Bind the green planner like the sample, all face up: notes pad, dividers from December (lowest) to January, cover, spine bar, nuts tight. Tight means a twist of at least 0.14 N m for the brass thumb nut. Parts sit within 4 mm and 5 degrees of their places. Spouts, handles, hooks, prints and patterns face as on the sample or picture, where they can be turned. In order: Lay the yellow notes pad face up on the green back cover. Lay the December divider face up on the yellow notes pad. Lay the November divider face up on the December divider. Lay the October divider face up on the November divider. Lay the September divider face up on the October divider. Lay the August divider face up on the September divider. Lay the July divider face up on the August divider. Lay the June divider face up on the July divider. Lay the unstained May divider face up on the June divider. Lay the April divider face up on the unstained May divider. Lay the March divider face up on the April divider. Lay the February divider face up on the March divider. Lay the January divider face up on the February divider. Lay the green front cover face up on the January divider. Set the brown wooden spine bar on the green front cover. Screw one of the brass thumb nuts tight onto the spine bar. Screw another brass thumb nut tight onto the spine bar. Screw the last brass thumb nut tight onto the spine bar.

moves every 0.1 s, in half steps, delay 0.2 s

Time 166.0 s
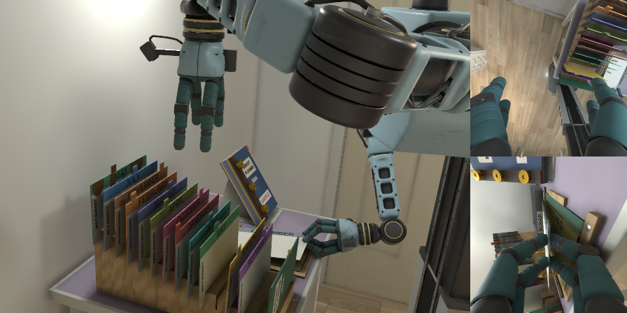C519 R558655528404525515524597494000t519494630i519505631m481506631r481495630e602577560 L489550420500600500511500599112t519566631i519434631m481434631r481566631e526515357

hold
Rt500515492i500474483m500474484r500523486
Rt500505498i500490496m500490496r500508496
Rt500499500i500501500m500501500r500499500
Rt500497500i500503500m500503500r500497500
Rt500495500i500505500m500505500r500495500
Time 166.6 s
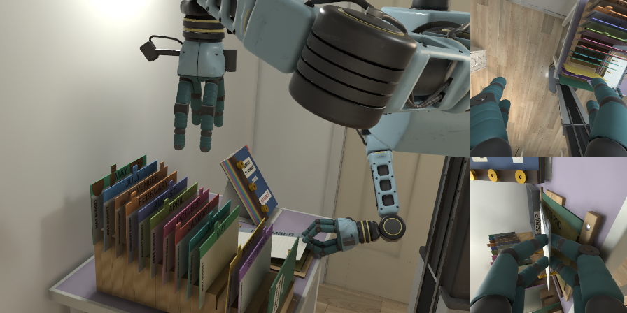C519 R558655528405527514527596493000t519494630i519506631m481507631r481494630e601576561 L489550420500600500511500599112t519566631i519434631m481434631r481566631e526515357

Rt500493500i500507499m500507499r500493500
hold
Rt500497501m500503500
hold
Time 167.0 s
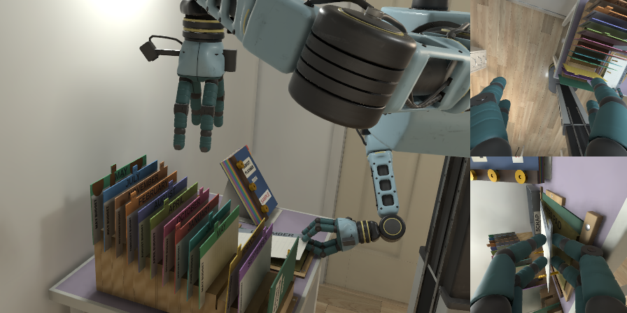C519 R558655528405528514527596493007t519488630i519511631m481512631r481489631e601576561 L489550420500600500511500599112t519566631i519434631m481434631r481566631e526515357

hold
Ri500502501
R506500498
R511498496
R523498492i500502501
R530496489
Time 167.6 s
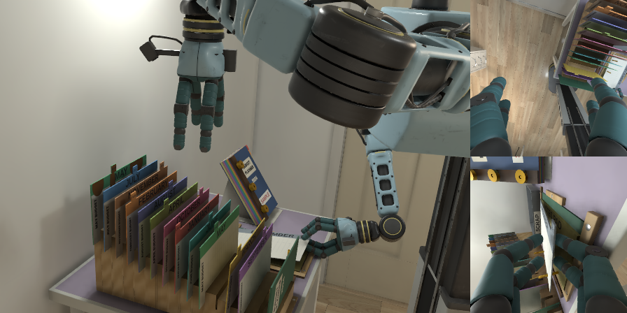C519 R558655528405528514527596493013t519485631i519514631m481515631r481486631e601576561 L489550420500600500511500599112t519566631i519434631m481434631r481566631e526515357

R537490485503498501500i500499500
R537478485505496502500i500499500
R531454485511490507500
R521430488517484511500
